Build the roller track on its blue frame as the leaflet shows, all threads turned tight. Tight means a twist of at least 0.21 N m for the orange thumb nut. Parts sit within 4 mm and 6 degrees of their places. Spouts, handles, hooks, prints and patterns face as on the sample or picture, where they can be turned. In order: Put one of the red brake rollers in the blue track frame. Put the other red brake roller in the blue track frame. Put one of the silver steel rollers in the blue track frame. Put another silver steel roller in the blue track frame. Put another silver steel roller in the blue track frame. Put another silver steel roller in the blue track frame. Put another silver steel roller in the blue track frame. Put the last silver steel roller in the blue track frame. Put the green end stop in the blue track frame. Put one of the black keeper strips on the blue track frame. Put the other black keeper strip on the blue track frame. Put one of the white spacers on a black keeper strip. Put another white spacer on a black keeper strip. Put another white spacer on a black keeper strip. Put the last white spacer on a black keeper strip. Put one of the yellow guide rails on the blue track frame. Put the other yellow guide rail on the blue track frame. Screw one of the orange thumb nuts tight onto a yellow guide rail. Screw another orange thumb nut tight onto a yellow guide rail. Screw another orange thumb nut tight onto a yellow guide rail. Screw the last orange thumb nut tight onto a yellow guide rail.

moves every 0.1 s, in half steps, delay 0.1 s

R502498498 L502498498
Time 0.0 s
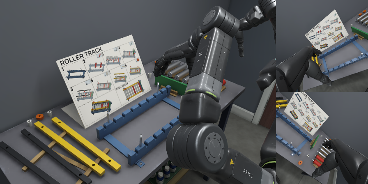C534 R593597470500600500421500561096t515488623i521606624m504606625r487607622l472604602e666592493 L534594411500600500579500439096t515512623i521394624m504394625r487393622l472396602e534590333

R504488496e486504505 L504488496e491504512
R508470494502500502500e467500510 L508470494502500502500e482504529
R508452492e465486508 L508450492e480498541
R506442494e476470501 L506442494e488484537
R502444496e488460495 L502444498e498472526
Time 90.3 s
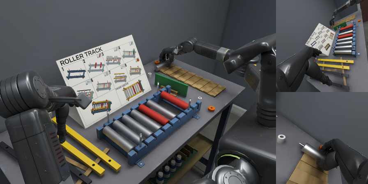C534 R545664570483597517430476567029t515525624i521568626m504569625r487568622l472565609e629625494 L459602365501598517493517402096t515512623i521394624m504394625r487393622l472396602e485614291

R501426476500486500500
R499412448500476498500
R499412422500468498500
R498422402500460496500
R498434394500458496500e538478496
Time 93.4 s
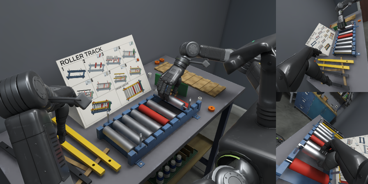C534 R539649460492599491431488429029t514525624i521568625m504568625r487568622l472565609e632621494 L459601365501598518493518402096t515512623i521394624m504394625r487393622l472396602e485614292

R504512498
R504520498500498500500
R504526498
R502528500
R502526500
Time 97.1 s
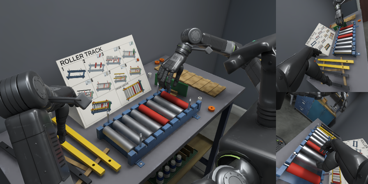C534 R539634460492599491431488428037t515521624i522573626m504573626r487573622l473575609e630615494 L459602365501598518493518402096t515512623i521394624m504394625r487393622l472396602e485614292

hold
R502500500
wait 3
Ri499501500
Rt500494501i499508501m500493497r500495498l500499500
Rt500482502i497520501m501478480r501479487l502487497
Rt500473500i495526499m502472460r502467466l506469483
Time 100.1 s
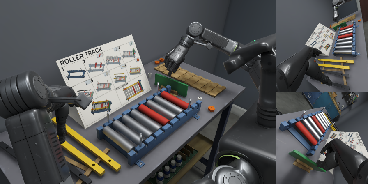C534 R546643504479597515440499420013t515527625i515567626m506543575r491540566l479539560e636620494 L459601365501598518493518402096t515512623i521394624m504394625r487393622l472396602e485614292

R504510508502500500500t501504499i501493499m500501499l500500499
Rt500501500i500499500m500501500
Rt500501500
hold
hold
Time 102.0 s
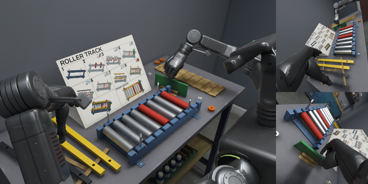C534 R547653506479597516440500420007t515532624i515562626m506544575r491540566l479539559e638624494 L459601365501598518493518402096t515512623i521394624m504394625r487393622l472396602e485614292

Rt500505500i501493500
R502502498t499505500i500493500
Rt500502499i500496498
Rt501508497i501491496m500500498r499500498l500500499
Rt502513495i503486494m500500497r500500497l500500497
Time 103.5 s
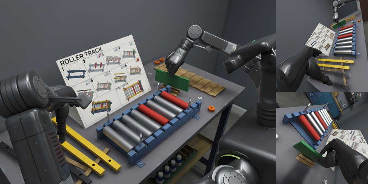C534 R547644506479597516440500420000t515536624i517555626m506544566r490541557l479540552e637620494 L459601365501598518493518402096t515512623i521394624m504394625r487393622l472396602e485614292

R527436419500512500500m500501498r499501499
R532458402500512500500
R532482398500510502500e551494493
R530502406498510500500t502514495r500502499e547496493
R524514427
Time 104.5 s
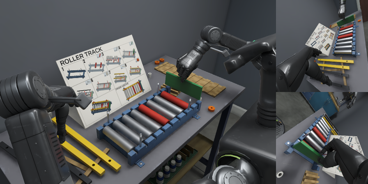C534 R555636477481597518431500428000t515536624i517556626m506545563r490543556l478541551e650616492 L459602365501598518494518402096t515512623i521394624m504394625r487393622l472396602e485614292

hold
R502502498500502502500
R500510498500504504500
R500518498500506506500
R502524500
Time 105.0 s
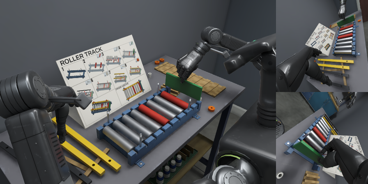C534 R555637476480596518429499429000t515536624i517555626m506545563r490543556l478541551e652618492 L459601365501598518493518402096t515512623i521394624m504394625r487393622l472396602e485614292

R502528500
R502530500
R502532500
R502534498
R502530498
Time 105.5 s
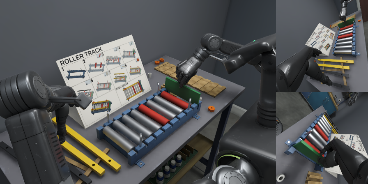C534 R555644477479596518429498430000t515536624i517555626m506545563r490543556l478541551e653620491 L459601365501598518493518402096t515512623i521394624m504394625r487393622l472396602e485614292

R502522498t502511496i501490496
Rt501504499i500496499
Rt500499500i500501500
R502496500t500499500i500501500
Rt500498500i500501500
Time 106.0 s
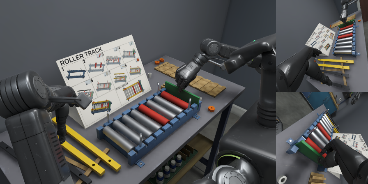C534 R555649476479596518429498430001t515535624i517557626m506545563r490543556l478541551e654622491 L459601365501598518493518402096t515512623i521394624m504394625r487393622l472396602e485614292

Rt500498500i500502500
Rt500495500i499506500m500500502r500499501l500499501
Rt500496500r500499502l501498503
Rt500498500m500499504r500498506l500498505
Rm500498508r500499504l500499503
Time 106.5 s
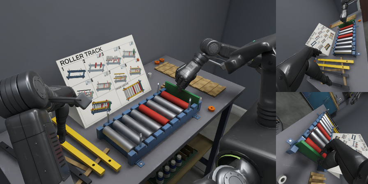C534 R555649477479596518429498430009t515530624i516563626m506545565r490542557l479540553e654622491 L459601365501598518493518402096t515512623i521394624m504394625r487393622l472396602e485614292

Rr500497504l500500502 Lm500501500
Rr500498503l501500502 Li498500500m500515500r500508501l500501501
Rm500500502r500499503 Li496500500m500547485r500538496l502520507
Rm500500502 Li495500500m501555465r502563471l505552498
Rr500500502l500500502 Lm502541453r502553450l507562471
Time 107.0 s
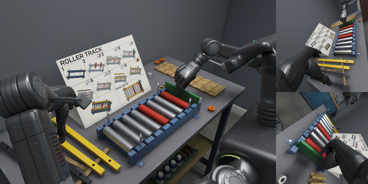C534 R555649477479596518429498430009t515530624i516564626m506543573r490539563l479539557e654622491 L459601365501598518493518402092t515512623i519394624m504415623r487407623l472401605e485614292

Rr500501502 Li498500500m502517465r502526452l505541452
Rl500500502 Lr501504473
Lm501501495l500500483
Ll500499496
R502494500 L500502502t500495501i500505501m500500499r500500499l501499498
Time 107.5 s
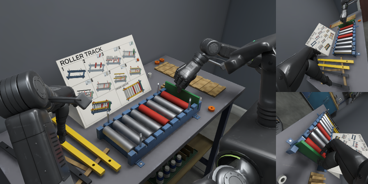C534 R555649477479596518429498430009t515530624i516564626m506543574r490540566l479539559e654622491 L459601365501598518493518402072t515512623i515395624m506456575r490460567l478462562e485614292

R502486498 L494512508500504502500t500489501i500511501
R504470500500504500500 L483530517498508504500t500488501i500512501
R508450502498508500500 L472550530498514508500t500487500i500513500
R519430513494514502500 L462568540497520510500t500488500i500513500
R537414526488524501500e529472490 L453580547497524514500t500487500i500513500
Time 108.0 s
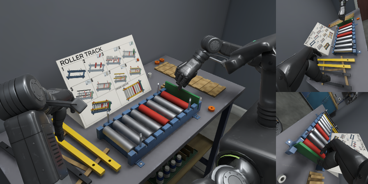C534 R555644477480596518427498432009t515530624i516564626m506543574r490540566l479539560e654620491 L455607368500599517488516402051t515499624i516409625m506456574r490460566l479461560e484615293

R552410539484532501500 L449588549497528516500t500487500i500513500
R560412544482536501500 L449588551497530518500t500488500i500512500
R564420544480536501500 L449590551495532518500t500490500i500511500
R563426546480536501500 L449590551495530518500t500491500i500504500e477514555
R565428546482536501500 L451592549495530516500t500498500i500504500e481514555
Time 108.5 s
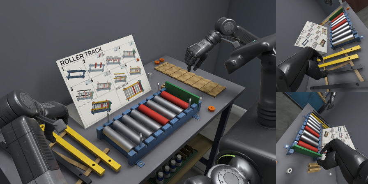C534 R566624485482598511413489452009t515530624i516564626m506543574r490540566l479539560e662616488 L443628380491599515465511407022t515480624i516429625m506456574r490460566l479461560e479620302

R565428546482536501500 L451592547497528516500t500497500
R565426546484534501500 L455588543497528516500t500498499i500504499
R564430544484530501500 L460586538497524514500t501486497i501513497m500500498r500500498l500500498
R552444535488524499500 L470568528497516510500t500499500i500501500m499500500r500500499l500500499
R537460524492516500500 L483550517500508506500t501492498i501507498m500500499r500500498l500500499
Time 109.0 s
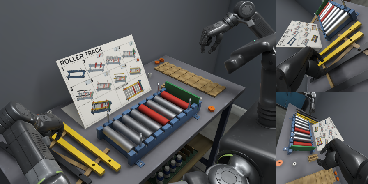C534 R582607496483598501403483481009t515530624i516564626m506543574r490540566l479539560e669614485 L431650392483597514443502418011t515472623i516436624m506456574r490460566l479461560e475624316

R521476513496508500500 L494528506t499505502i499493502m500500501r500500501l500500501
L500510500
hold
Lt500502500
hold
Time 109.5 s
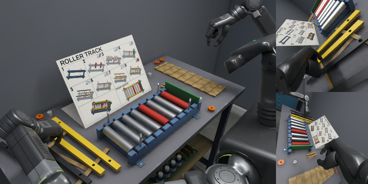C534 R587602499482598498402482489009t515530624i516564626m506543574r490540566l479539560e669613485 L428658394481597515440500420014t515473625i515433626m506456574r490460566l479461560e475627319

hold
R502498498
hold
L500496498
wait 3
L502502498
L500508498
L498520498
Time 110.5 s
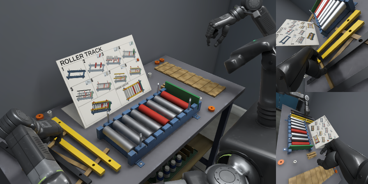C534 R587602499483598498402482489009t515530624i516564626m506543574r490540566l479539560e669613485 L428658394481597515440500420014t515474624i515433626m506456574r490460566l479461560e475627319

L496528500
L498532500
L500530498
L502520498
L502514498t500497500i500504500
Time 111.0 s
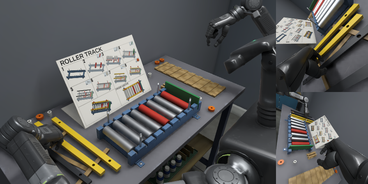C534 R587602499483598498402482489009t515530624i516564626m506543574r490540566l479539560e669613485 L428665394481597515440500420014t515474624i515433626m506456574r490460566l479461560e475630318

Lt500495500i500506500e500496498
L502504498t500495500i500506500
Lt500495500i500506500
L500502498t500496500i501507500
Lt501496499i501506498l500500499
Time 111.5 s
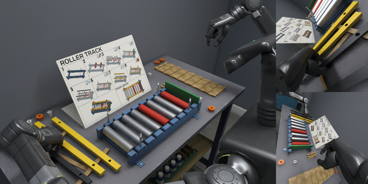C534 R587602499483598498402482489009t515530624i516564626m506543574r490540566l479539560e669613485 L428667394481597515440500420006t515469625i515439626m506456574r490460566l479461560e475630318

Lt501490497i502511496m500500497r500500497l500500497
Lt501485495i502515494l501500497
Lm500500497r500500497
Lt502484495i503516494m500500497r500500497l501499498
L502494500m500500497l501500498
L502488500m500500497r500500497l500500498
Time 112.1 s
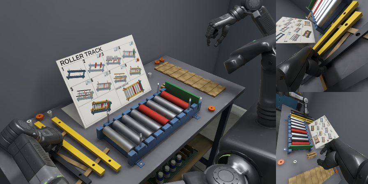C534 R587602499483598498402482489009t515530624i516564626m506543574r490540566l479539560e669613485 L428667394481597515440500420005t515468624i516440626m506456570r490460562l479460556e475630318

L504468500500496500500t501485495m500500497r500500497l500500498
L506438502500488500500
L514410509500478500500m500500497r500499497l500499498
L525394519500468500500
L542396533500462500500t502485495m500500497l500499498
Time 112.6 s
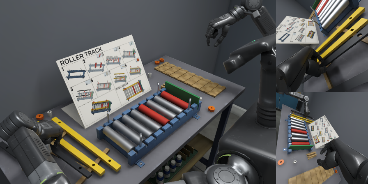C534 R587602499483598498402482489009t515530624i516564626m506543574r490540566l479539560e669613485 L428657395480597513446500416005t515468624i516441626m506456566r490460558l479460553e475627317

L555406545500458500500e502462494
L565426554500458500500m500499498r500499499l500499499e502462498
L571442558500458500500
L575458558500458500500
L576466563502456500500r499498499
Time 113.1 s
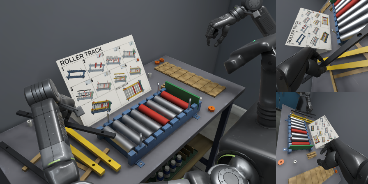C534 R587602499483598498402482489009t515530624i516564626m506543574r490540566l479539560e669613485 L441637405477597505476500403005t515468624i516441626m506455563r490459556l478458551e475618316

L575472560502456500500
L575480560502458500500
L575486560500458500500
L576490563500458498500e502462568
L576490565500456498500
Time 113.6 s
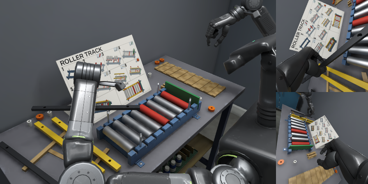C534 R587602499483598498402482489009t515530624i516564626m506543574r490540566l479539560e669613485 L459632420476597497511500401005t515468624i516441626m506455563r490457556l478458551e475612325

L576492565502456500500
L580496565500456500500
L580496565500458500500
L584496569500458500500t503484495e534460610
L588498573502458500500
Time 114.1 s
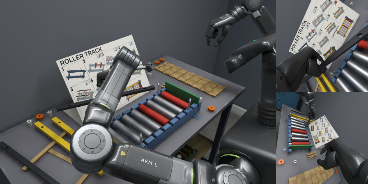C534 R587602499483598498402482489009t515530624i516564626m506543574r490540566l479539560e669613485 L480631437479597488548500413005t515468624i516441626m506455563r490457556l478458551e479602351

L588502571500460500500
L582506567500464500500
L565512552500474500500
L544514533502486500500
L521512515502494500500
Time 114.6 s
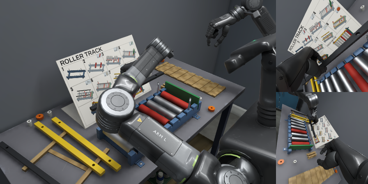C534 R587602499482598498402482489009t515530624i516564626m506543574r490540566l479539560e669613485 L498632452483597483570500429005t516468624i516441626m506455563r490457556l478458551e490597372

hold
hold
hold
hold
hold
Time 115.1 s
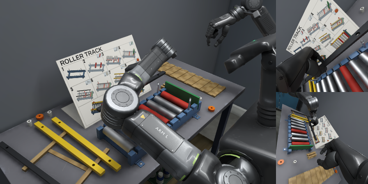C534 R587602499482598498402482489009t515530624i516564626m506543574r490540566l479539560e669613485 L500634454483597483572500431005t516468624i516441626m506455563r490457556l478458551e491598375

L500498496
hold
L498498496
hold
hold
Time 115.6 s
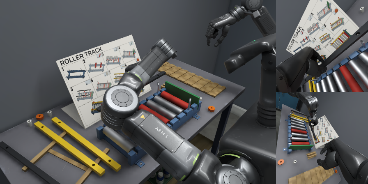C534 R587602499482598498402482489009t515530624i516564626m506543574r490540566l479539560e669613485 L500634454483597483572500431005t516468624i516441626m506455563r490457556l478458551e491598375

hold
L502502496
L502508494
L504516492498500500500
L505520490e498504500
L504522492
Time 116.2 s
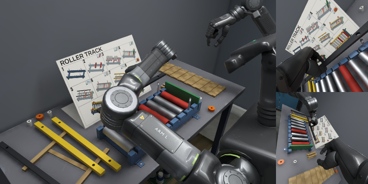C534 R587602499482598498402482489009t515530624i516564626m506543574r490540566l479539560e669613485 L501636454483597482572500431005t516468624i516441626m506455563r490457556l478458551e491599374

L502518494500500502500
L500514496
L500510496
hold
hold
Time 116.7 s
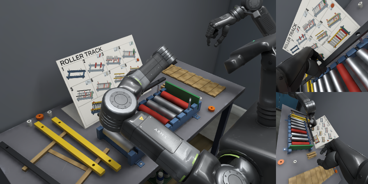C534 R587602499482598498402482489009t515530624i516564626m506543574r490540566l479539560e669613485 L501641453482597482572500431005t516468624i516441626m506455563r490457556l478458551e490600374

hold
L500502496
L500510496
L500524498
L500534498
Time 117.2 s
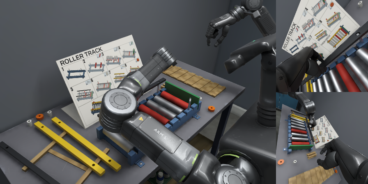C534 R587602499482598498402482489009t515530624i516564626m506543574r490540566l479539560e669613485 L501642453483597482572500431005t516468624i516441626m506455563r490457556l478458551e490601374

L500540498
L500542496502500498500
L500538496
L502532496
L500524498
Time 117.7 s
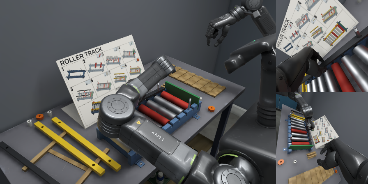C534 R587602499482598498402482489009t515530624i516564626m506543574r490540566l479539560e669613485 L501651453483597482572500431005t516468624i516441626m506455563r490457556l478458551e488606374

L500512498t501488497i501511496e502500502
Lt500496499i500504499
Lt500501500i500499500
Lt500501500i500499500
L500496498t500502500i500498500
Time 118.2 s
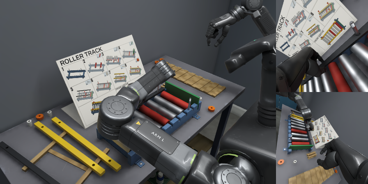C534 R587602499482598498402482489009t515530624i516564626m506543574r490540566l479539560e669613485 L501655453483597482572500431008t516470624i516439626m506455563r490457556l478458551e488607374

Lt500502500i500498500
Lt500504500i500494500m500500502r500501501l500501501
Lm500499504r500501502l500500503
Lt500501500i499497500m500500505r500502506l501502505
Lm500503506r500501504l501501503
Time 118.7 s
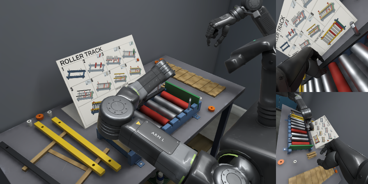C534 R587602499483598498402482489009t515530624i516564626m506543574r490540566l479539560e669613485 L501655453483597482572500431014t515474624i516434626m507455565r490458557l478459552e488607375

Lm500501504r500501506l501502505
L500492498m500499503r500501505
L500484496m500499503
L494468494500496500500t500501500r500500502l500500501
L484450491502492500500l500500501
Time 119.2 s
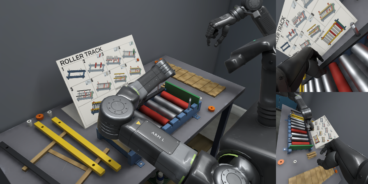C534 R587602499482598498402482489009t515530624i516564626m506543574r490540566l479539560e669613485 L501654453483597482572500431014t515473624i515433626m507455571r490460565l479461559e488607374

L457446481504482500500m500500502
L424460465504470500500
L400480456506460500500
L396492456506456502500m499501501e482498465
L402498458508456502500
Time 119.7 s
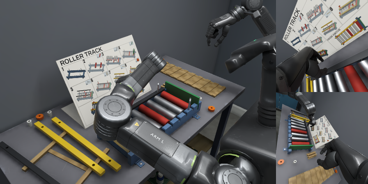C534 R587602499482598498402482489009t515530624i516564626m506543574r490540566l479539560e669613485 L489644448486597482583501445015t515474624i515433626m507456574r490460566l478461560e486604369

L408500459508458502500
L412504459508458500500i500499500
L412508457506458500500
L417508453506456500500e491508483
L423506451506458502500e491506479
